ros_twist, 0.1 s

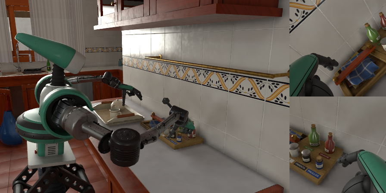R 559 -203 138, -3 53 -85, 98 19 9, 96, tips 15 -12 123, 24 106 124, 6 106 126, -10 40 66, -22 39 60. L 512 258 195, 27 -7 -96, -93 24 -28, 96, tips 15 13 123, 24 -106 124, 6 -106 126, -10 -41 66, -21 -39 60. Base. Camera -87 -1137 591, 43 87 -23, 90 -45 -1

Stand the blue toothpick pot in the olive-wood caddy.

finished: true
